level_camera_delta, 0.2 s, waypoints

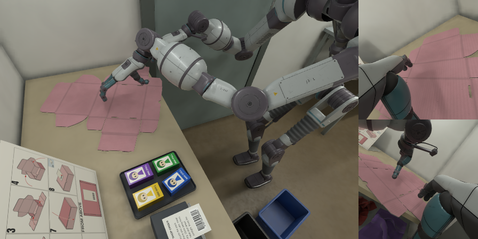R -41 588 926, -32 94 -14, -86 -35 -37, 119, tips 21 -19 149, 30 121 155, 6 123 154. L -198 615 698, 0 100 -1, 82 1 57, 119, tips 21 45 130, 30 -160 131, 6 -161 132. Base. Camera 1474, 5 75 66, 100 -7 0

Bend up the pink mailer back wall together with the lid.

R506513470492499518486t500510504i500492500m500490500 L501499499500500501500t500500500i500500500m500500500 B500500500
